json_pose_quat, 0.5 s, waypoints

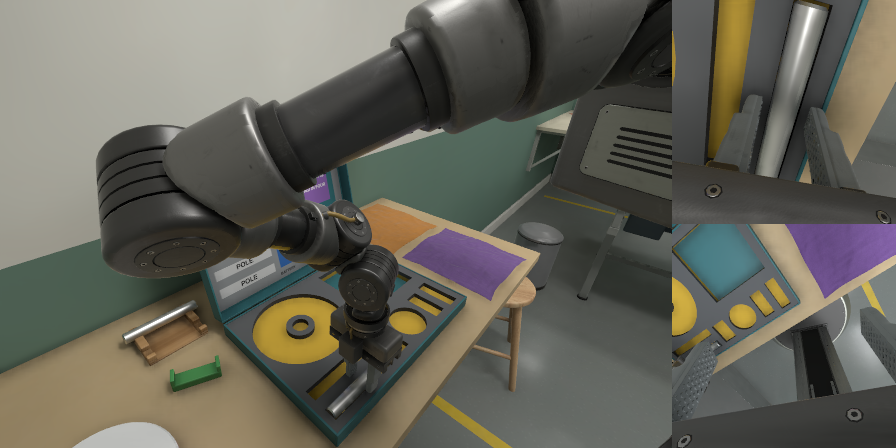R 455 36 460, 0 0 -100, 0 -100 0, 110. L 226 359 50, 0 0 -100, -93 -36 0, 34. Base. Camera -101 573 546, 80 -39 -47, -43 -90 2
{"right": {"position": [0.455, 0.036, 0.460], "rotation": [0.000, 1.000, 0.000, 0.000], "gripper": 0.110}, "left": {"position": [0.226, 0.359, 0.050], "rotation": [0.001, -0.826, 0.564, -0.001], "gripper": 0.034}, "base": [0.000, 0.000, 0.000]}

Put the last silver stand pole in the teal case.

{"left": {"position": [0.263, 0.418, 0.103], "rotation": [0.017, -0.825, 0.564, -0.012], "gripper": 0.041}}
